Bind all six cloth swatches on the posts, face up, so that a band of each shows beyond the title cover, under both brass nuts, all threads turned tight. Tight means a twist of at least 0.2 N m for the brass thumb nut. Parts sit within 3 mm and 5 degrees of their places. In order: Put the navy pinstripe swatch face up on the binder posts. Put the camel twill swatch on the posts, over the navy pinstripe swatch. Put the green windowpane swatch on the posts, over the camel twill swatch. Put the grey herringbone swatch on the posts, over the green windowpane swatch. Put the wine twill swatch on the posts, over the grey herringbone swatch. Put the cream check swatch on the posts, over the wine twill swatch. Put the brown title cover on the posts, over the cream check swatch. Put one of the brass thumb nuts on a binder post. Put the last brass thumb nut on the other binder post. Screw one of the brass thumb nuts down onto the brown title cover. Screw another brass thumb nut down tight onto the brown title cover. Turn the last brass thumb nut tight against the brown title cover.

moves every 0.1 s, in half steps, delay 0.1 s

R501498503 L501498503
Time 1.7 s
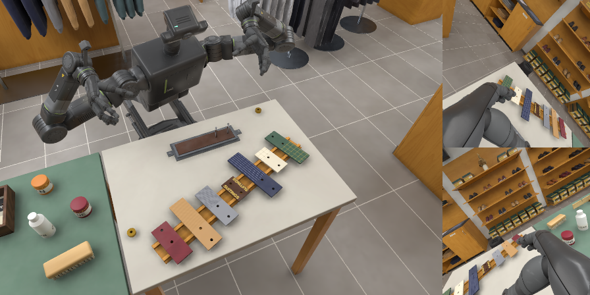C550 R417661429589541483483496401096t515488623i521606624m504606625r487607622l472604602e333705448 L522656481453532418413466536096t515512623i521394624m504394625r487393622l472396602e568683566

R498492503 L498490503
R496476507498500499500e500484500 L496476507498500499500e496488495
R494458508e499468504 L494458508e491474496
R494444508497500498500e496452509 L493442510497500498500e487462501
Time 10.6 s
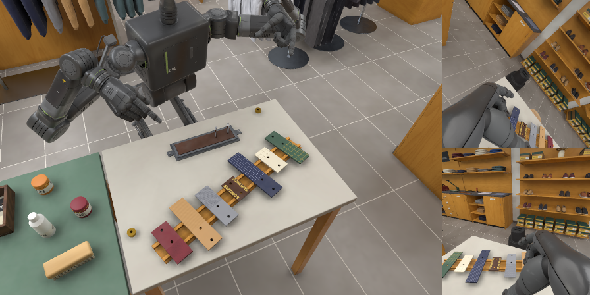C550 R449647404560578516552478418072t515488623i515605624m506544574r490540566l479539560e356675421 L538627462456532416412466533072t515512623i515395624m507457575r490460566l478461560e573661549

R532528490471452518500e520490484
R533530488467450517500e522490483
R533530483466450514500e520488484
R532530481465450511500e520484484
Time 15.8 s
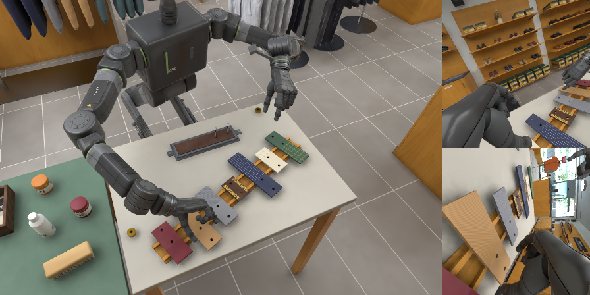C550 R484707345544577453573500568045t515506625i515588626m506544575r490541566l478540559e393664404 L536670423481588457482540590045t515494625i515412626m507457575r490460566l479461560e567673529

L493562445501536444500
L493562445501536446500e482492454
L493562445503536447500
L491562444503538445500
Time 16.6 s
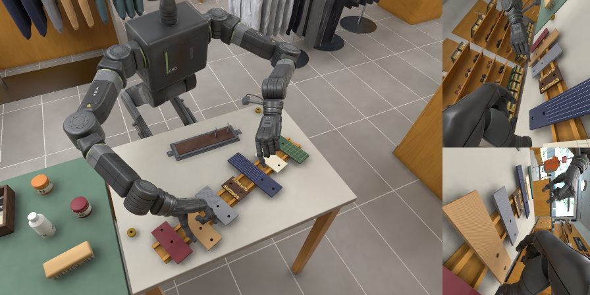C550 R483707345544577453573500568045t515506625i515588626m506544575r490541566l478540559e393664404 L535697398529587459555520581045t515494625i515412626m507457575r490460566l479461560e557672509

L493552458501530455500
L497536471501522466500
L499516487501512483500
L499504497
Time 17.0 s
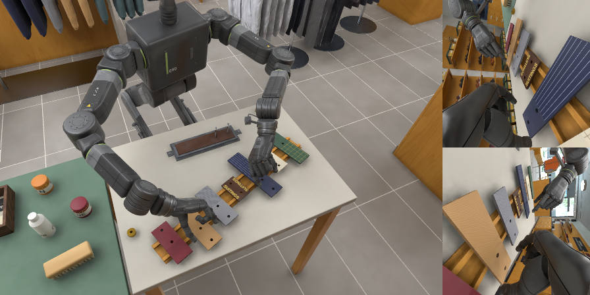C550 R483707345544577453573500568045t515506625i515588626m506544575r490541566l478540559e393664404 L534707390544577454572500569045t515494625i515412626m507457575r490460566l479461560e552672502

hold
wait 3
L500496504
hold
hold
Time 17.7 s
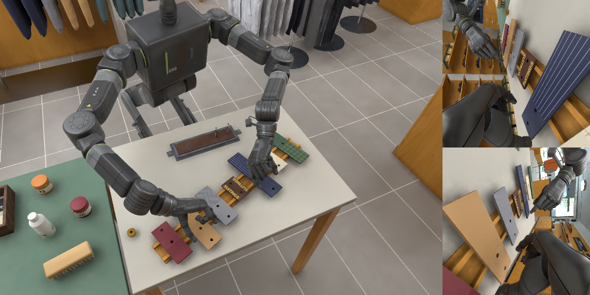C550 R483707345544577453573500568045t515506625i515588626m506544575r490541566l478540559e393664404 L534707390544577453573500568045t515494625i515412626m507457575r490460566l479461560e552672502

hold
L502510505
L504526506
L505536504
L503534503
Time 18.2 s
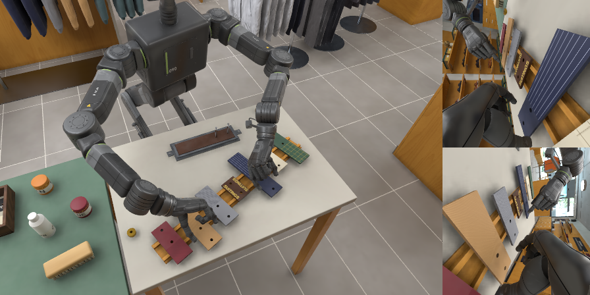C550 R483707345544577453573500568045t515506625i515588626m506544575r490541566l478540559e393664404 L535711390544577453573500568045t515494625i515412626m507457575r490460566l479461560e552675503

L501520503
hold
hold
hold
Lt500497500i500504500
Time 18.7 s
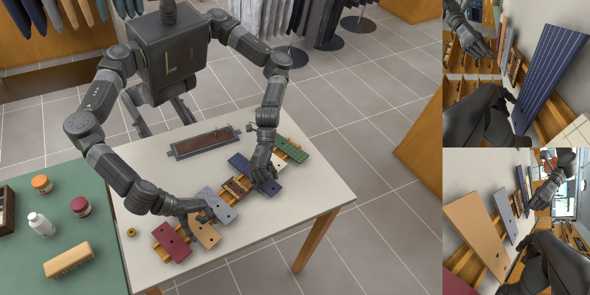C550 R483707345544577453573500568045t515506625i515588626m506544575r490541566l478540559e393664404 L535714390544577453573500568045t515494625i515412626m507457575r490460566l479461560e552676503

hold
hold
Lt500498500i500504500
Lt500498500i500504500
Li500504500
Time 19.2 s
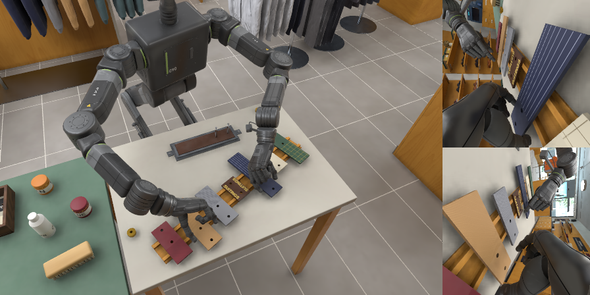C550 R483707345544577453573500568045t515506625i515588626m506544575r490541566l478540559e393664404 L535714390544577453573500568038t515491625i515418626m507457575r490460566l479461560e552676503

Lt500498500i500504500
Lt500497500i500505500
Li500505500
Lt500497499i500505499m500500499r500500499l500500499
L498492504t501488499i501512498m500500497r500500497l500500498
L498486504t501479497i502519496l501500497
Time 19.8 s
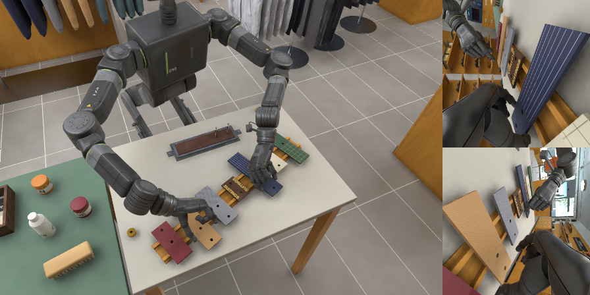C550 R483707345544577453573500568045t515506625i515588626m506544575r490541566l478540559e393664404 L535714390544577453573500568035t515490624i515422625m507457574r490460566l479461559e552676503

L501468503t501478497i502520496m500500497r500500497
L501450503t501476496i502522495m500500497r500500497l501499497
L500424504500498500500m500500497r500500497e505456493
L494404508500496500500m500500497r500500497l500500498e507446494
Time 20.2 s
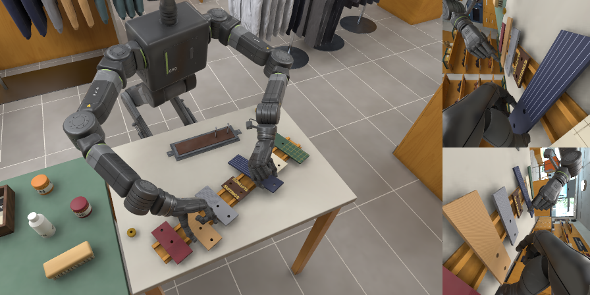C550 R483707345544577453573500568045t515506625i515588626m506544575r490541566l478540559e393664404 L535707390544577453573500568033t515488624i515423625m507456570r490460562l479460556e553671503

L484402522499488502500m500500497r500500497l500500498e509448499
L473416539500476504500
L464440550500468504500m500500497r500499497l500499498
L462464556502464505500
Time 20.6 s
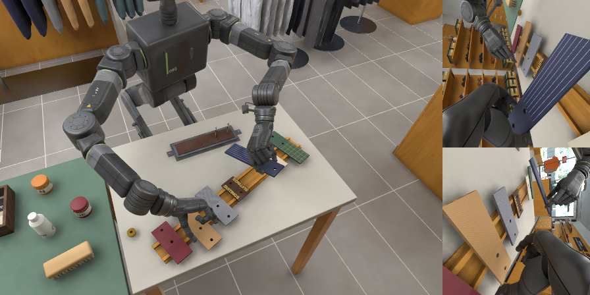C550 R483707345544577453573500568045t515506625i515588626m506544575r490541566l478540559e393664404 L531689395548578459564501576033t515488624i515423625m507456567r490460559l479460554e555662504

L462484556502464505500m500500497l500499498
L460490555502462505500
L459494557502462505500m500499498r499499499l500499499
L459492557501462507500
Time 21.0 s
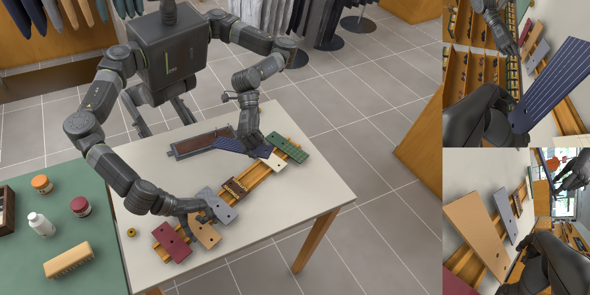C550 R483707345544577453573500568045t515506625i515588626m506544575r490541566l478540559e393664404 L524686407554580472543502590033t515488624i515423625m507456564r490459557l478459552e554660503

L459492557501464507500
L459492557502464505500m500499500r500498499e478484476
L460492555502462505500
L462492556502462505500
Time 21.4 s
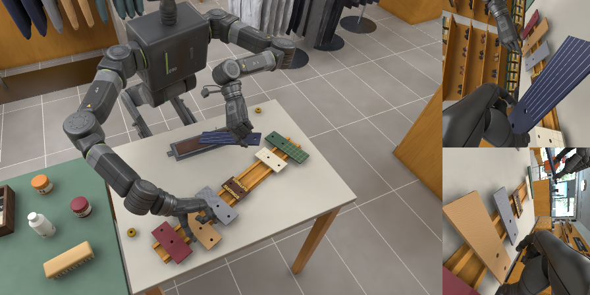C550 R483707345544577453573500568045t515506625i515588626m506544575r490541566l478540559e393664404 L516685419556582487518503598034t515488624i515423625m507455563r490457556l478458551e551658499

L462494556502464505500e472484473
L461492557502464505500e471462475
L462492556502464505500e471444477
L461492557502462505500e468440478
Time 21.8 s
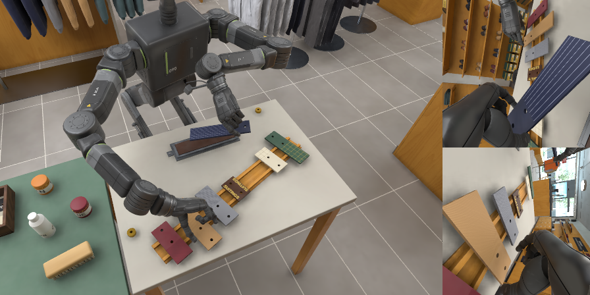C550 R483707345544577453573500568045t515506625i515588626m506544575r490541566l478540559e393664404 L508684430554584502493502600034t515488624i515423625m507455563r490457556l478458551e546652494

L461492557501462507500e465438481
L463492554501464507500e462444482
L471494544502470505500e469454487
L479496535503478503500e475462492
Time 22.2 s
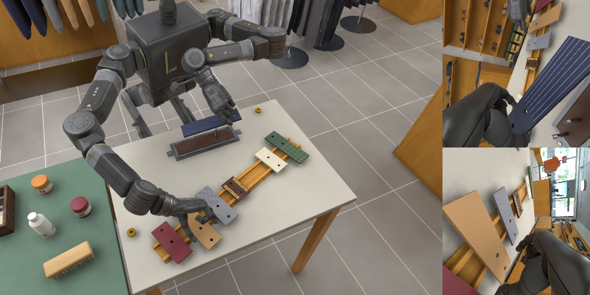C550 R483707345544577453573500568045t515506625i515588626m506544575r490541566l478540559e393664404 L500683441548586516468501595034t515488624i515423625m507455563r490457556l478458551e539640491

L490496520501488503500e484478496
Le493494497
hold
hold
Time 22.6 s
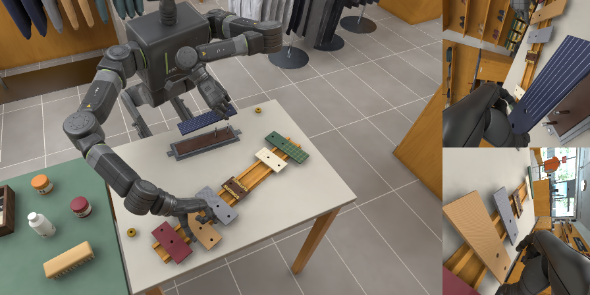C550 R483707345544577453573500568045t515506625i515588626m506544575r490541566l478540559e393664404 L498683445546586520460500592034t515488624i515423625m507455563r490457556l478458551e537637491

L499496502
L498510506498500504500e501496503
L496536509496502509500e507490509
L497556512495502513500e508486512
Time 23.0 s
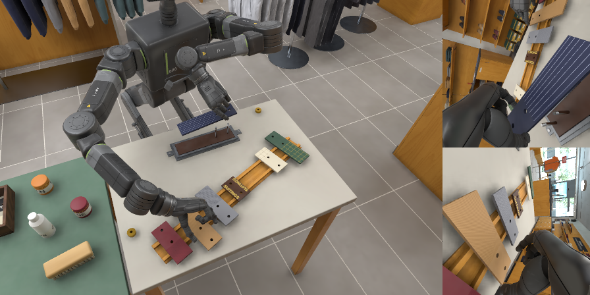C550 R483707345544577453573500568045t515506625i515588626m506544575r490541566l478540559e393664404 L497685445545587519461500592034t515488624i515423625m507455563r490457556l478458551e538636492

L497564512494502515500e512486514
L498558510495502511500e507486509
L500538506
L498520504
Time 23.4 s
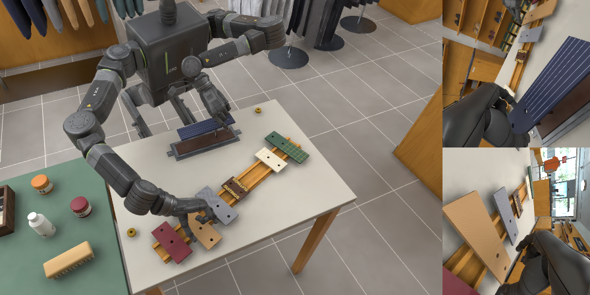C550 R484707345544577453573500568045t515506625i515588626m506544575r490541566l478540559e394664404 L497697446538591516462500593034t515488624i515423625m507455563r490457556l478458551e539634493

L498512504499500502500
L501508503
L506506502
L506506502
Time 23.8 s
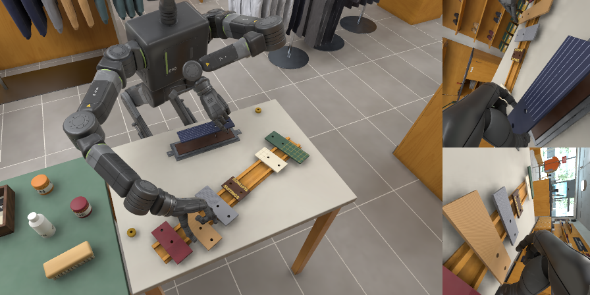C550 R483707345544577453573500568045t515506625i515588626m506544575r490541566l478540559e393664404 L497700446537591516462500593034t515488624i515423625m507455563r490457556l478458551e539636493

L501506503
L498504504t500477497
hold
hold
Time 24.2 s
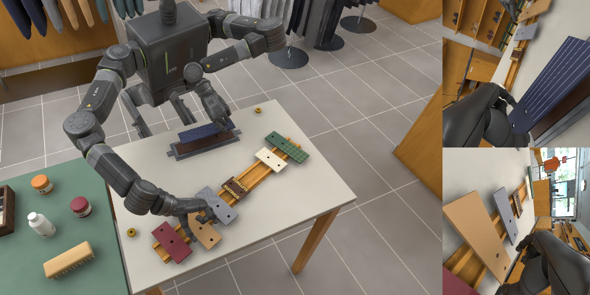C550 R483707345544577453573500568045t515506625i515588626m506544575r490541566l478540559e393664404 L497702446537591516462500593034t514488624i515423625m507455563r490457556l478458551e540636493

hold
R502512505 L500502504490500502500
R502526505 L501506507484500506500
R502536505 L501514507486500507500
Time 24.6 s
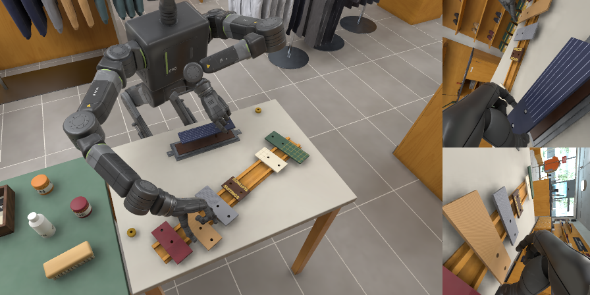C550 R484709345544577453573500568045t515506625i515588626m506544575r490541566l478540559e394665404 L497702446536592512462503592034t514488624i515423625m507455563r490457556l478458551e541637494

R501532503 L502516505
R501520503 L500512504
hold
R500496504
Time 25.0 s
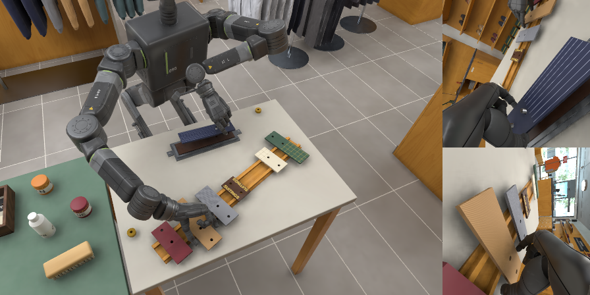C550 R484715345544577453573500568045t515506625i515588626m506544575r490541566l478540559e394668405 L497705447534594508462506592034t514488624i515423625m507455563r490457556l478458551e542639494

Lt503477496
hold
Rt500503500i500496500 L500502500503500497500
L499512497513500495500
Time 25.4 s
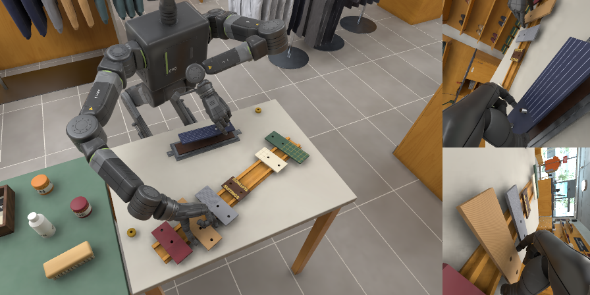C550 R484715346544577453573500568045t515506625i515588626m506544575r490541566l478540559e394668405 L497705447534594508462506592034t515488624i515423625m507455563r490457556l478458551e542639494

L497522497516502494500
Rt500502500i500496500 L498528499
Rt500502500i500496500 L501526503
Ri500496500 L501520503
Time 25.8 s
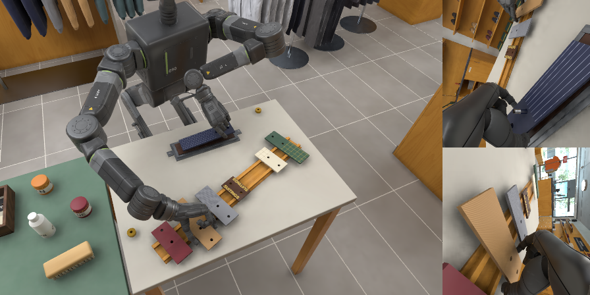C550 R484715346544577453573500568039t515509625i515583626m506544575r490541566l478540559e394668405 L497710446538591516463500593034t515488624i515423625m507455563r490457556l478458551e539642491

Rt500502500i500495500 L501512503
Rt500503500i500495500
Rt500498500i499500500 L499500502
Rt500506499i500493499m500500499r500500499l501500499
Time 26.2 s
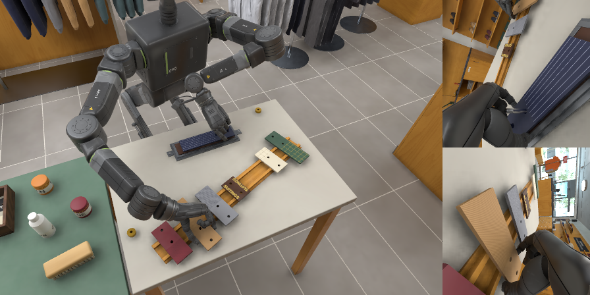C550 R484715346544577453573500568036t515510625i515579626m506544575r490541566l478540559e394668405 L497713446537591515463500593034t515488624i515423625m507455563r490457556l478458551e539643491

Rt500515498i501485497m500500497r500500497l501500498
Rt501523497i502479496l501500497 Lt501483498i502517497
Rm500500497r500500497 Lt500494500i500506500
Rt501524496i502478495m500500497r500500497l500500498 L501496503t500501500i500499500
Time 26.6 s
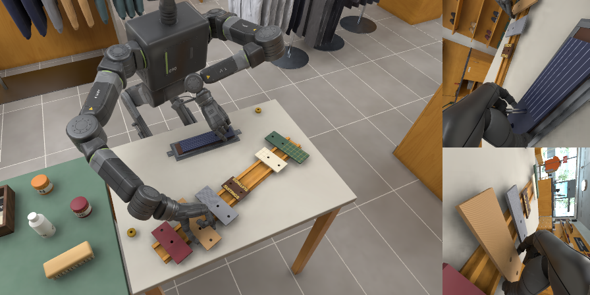C550 R484715346544577453573500568034t515512624i515577625m506544572r490541564l479540557e394668405 L497713446537591515463500593034t515488624i515423625m507455563r490457556l478458551e539643491

R499492502i503478495m500500497r500500497l500500498 L501494503t500501500i500499500
R501484503m500500497r500500497l500500498 L501488503t500502500i500498500e496488500
R501468503 L500476504t500502500i500498500
R500450504i502477495m500500497r500501497l501501498e499474497 L498460504t500505500i500493500m500501502r500501501l500501501
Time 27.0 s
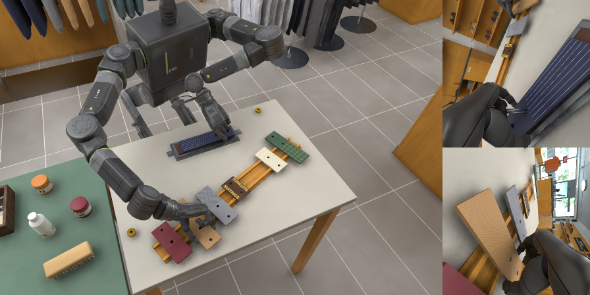C550 R484713346544577453573500568033t515512624i515577625m506544568r490540560l479540555e394667404 L497711446537591515463500593038t515491625i515420625m507455563r490457556l478458551e539641491

R500420504e496462498 L501438503i500492500m500501505r500501502l500500503
R500400511500496500500m500500497r500501497l500501498e498456499 L504426502t500503500m500500506r500502506l501502505
R503402534500488500500e494460500 L517432501500510500500m500500506r500501504l500501503
R506416559501480503500m500501497r499501498l500501498 L533448499500522500500m500500506r500503504l501502505
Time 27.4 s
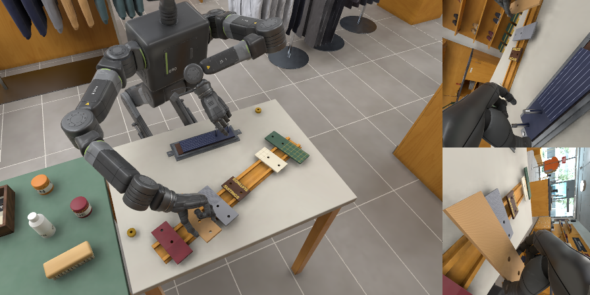C550 R484697347545577454572500570033t515512624i514577625m506544565r490541557l479541552e392658404 L497699446537592515463500593046t515495625i515413625m507455568r490459560l478460555e541634495

R510444586502472505500 L548472500502532501500t500499500m500501505r500501505
R510464602501466507500 L555488499501536503500l501501503
R511486609500464506500 L555502499501538503500r500499503
R510492610502462505500e490494502 L555504497499538502500l500500501
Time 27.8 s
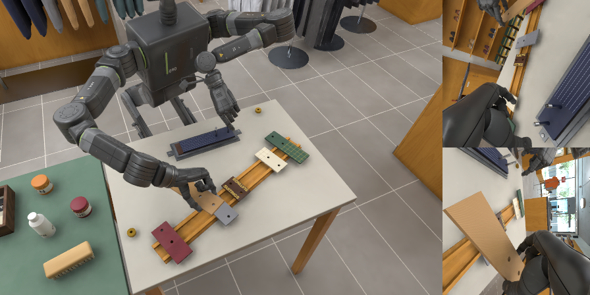C550 R486687365550579464556502583034t515512624i514577625m506545563r490542556l478542551e389656405 L507695445539592507485499599045t515495625i515412625m507456574r490460565l479461559e553634507

R510494610502462505500 L555502497499538502500r500500501
R510492610502462505500 L555502497501538503500
R512492611502462505500 L555502497500538504500e543516574
R513492609502462505500 L555502497498538504500e535516571
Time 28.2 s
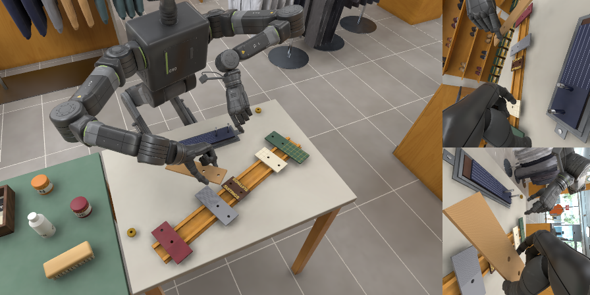C550 R488686387555581478533503594034t515512624i514577625m506545563r490542556l478542551e388655405 L518696444538592497512498599045t515494625i515412625m507456574r490460566l479461560e563638522

R513492609502462505500 L557500498499538502500
R513490609501462507500 L556502500501538503500
R513492609501462507500e532492496 L557504498501538503500
R514492612502462505500e541488495 L558506496499538502500
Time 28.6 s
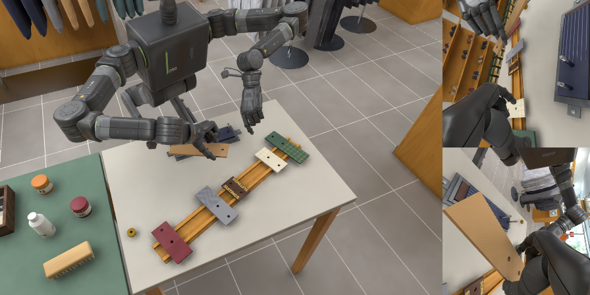C550 R491685410555583494506503600034t515512624i514577625m506545563r490542556l478542551e393654404 L529696442534593488538498592045t515494625i515412625m507456574r490460566l479461560e569642535

R513494609502462505500 L558510496499538502500
R513494609501462507500 L559516494499538502500
R513492609501462507500 L561528495499536502500
R512492607502464505500e565494501 L561542495499534502500
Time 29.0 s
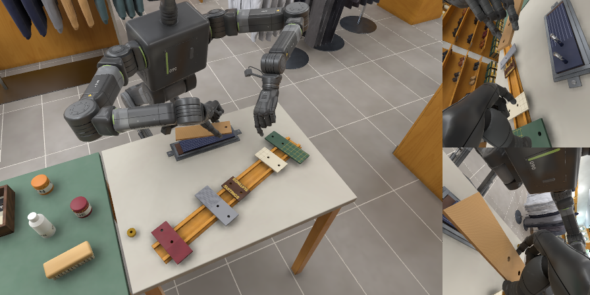C550 R494684432551585509479502598034t515512624i514577625m506545563r490542556l478542551e404652403 L541699441528594479561499579045t515494625i515412625m507456574r490460566l479461560e571648541

R510494586503470503500e553492503 L546542498500526500500
R505494565501478503500 L529534499500518500500
R503496536501488503500t500523496r500501500 L511518500
hold
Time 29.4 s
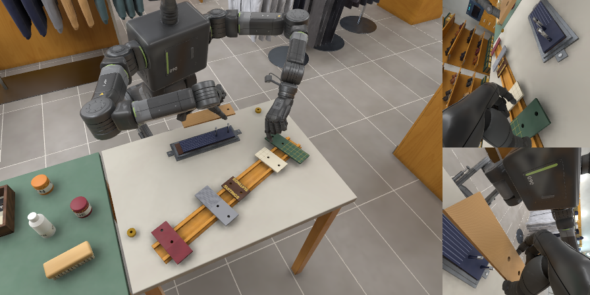C550 R495684449546587519461500592034t515512624i514577625m506545563r490542556l478542551e412651404 L550708440523594475573500568045t515494625i515412625m507456574r490460566l479461560e572654542

R497498501
L497498501
hold
hold
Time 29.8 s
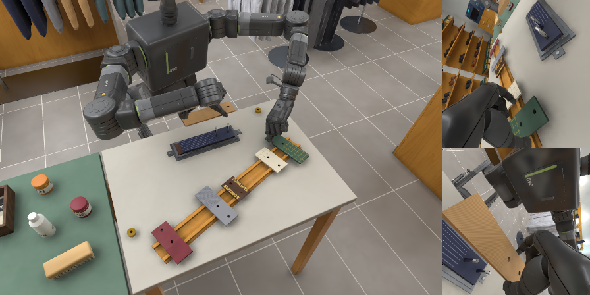C550 R495684450546587520461500592034t514512624i514577625m506545563r490543556l478542551e412651404 L550708440523594475573500568045t515494625i515412625m507456574r490460566l479461560e572654542

hold
R498498499 L498498499
hold
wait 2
R497526497
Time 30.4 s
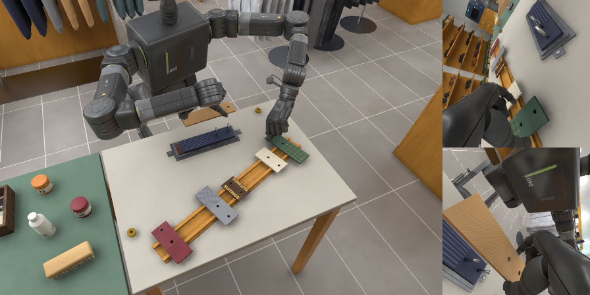C550 R495684449546587520461500592034t514512624i514577625m506545563r490543556l478542551e412651404 L550708440523594475573500568045t515494625i515412625m507456574r490460566l479461560e572654542

R498552490
R498568488499500502500e496530498 L497498501
R498564488e498526499
R498548495e498520499
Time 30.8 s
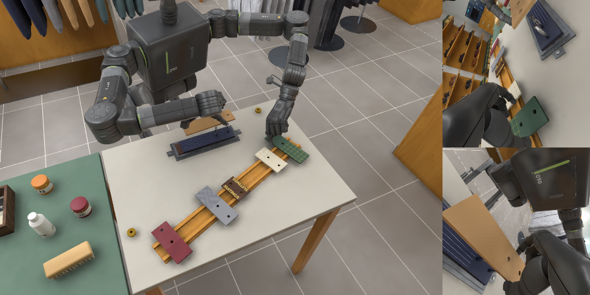C550 R495696447545587520460500592034t514512624i514577625m506545563r490543556l478542551e412657404 L550708440523594475573500568045t515494625i515412625m507456574r490460566l479461560e572654542

R498530499e500516500
R499514502500500500500t502523497
R499508502
R499508502
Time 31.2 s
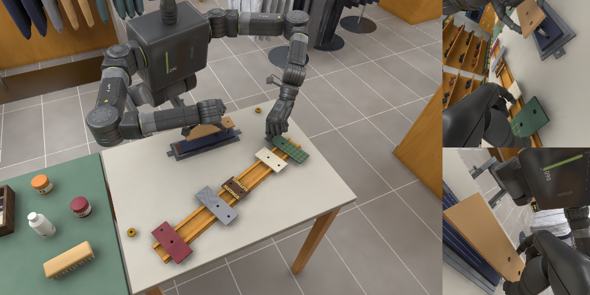C550 R495701447545587520461499592034t514512624i514577625m506545563r490543556l478542551e411659404 L550708440523594475573500568045t515494625i515412625m507456574r490460566l479461560e572654542

R501506503
R500506504
R499506502
hold
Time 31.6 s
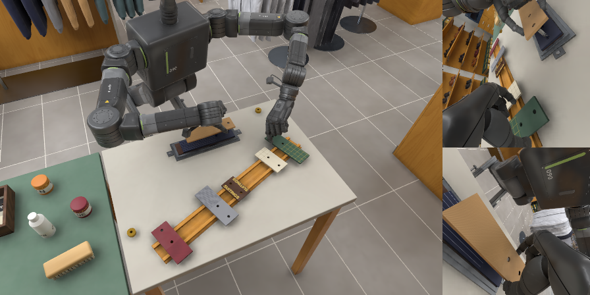C550 R496702447545587520461499592034t514512624i514577625m506545563r490543556l478542551e412660404 L550708440523594475573500568045t515494625i515412625m507456574r490460566l479461560e572654542

hold
hold
R496504498508500497500 L497510501
R495510496516500494500 L497522501
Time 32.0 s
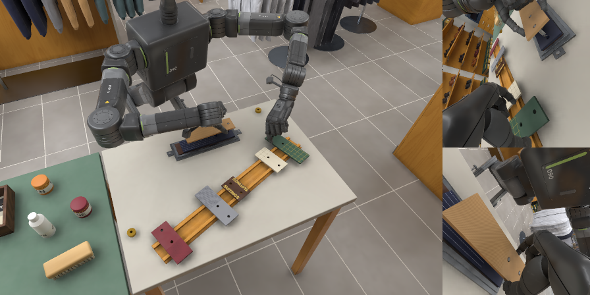C550 R496703447546586521461498592034t514512624i514577625m506545563r490543556l478542551e411661404 L550708440523594475573500568045t515494625i515412625m507456574r490460566l479461560e572654542

R495516496513500495500 L497530501
R498516499 L497526501
R497510501 L499518502
R497504501500500500500
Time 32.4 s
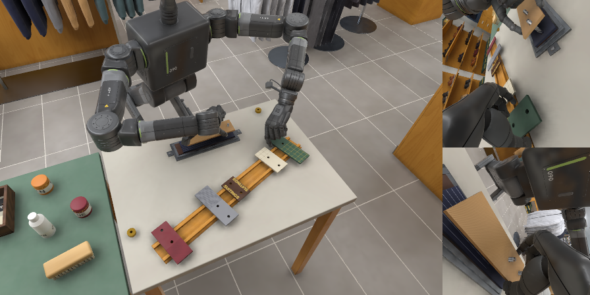C550 R495706447547584526461494592034t514512624i514577625m506545563r490543556l478542551e410665404 L549714440523594475573500568045t515494625i515412625m507456574r490460566l479461560e572657541

hold
hold
hold
R499506502492500503500 Lt500496500i500505500
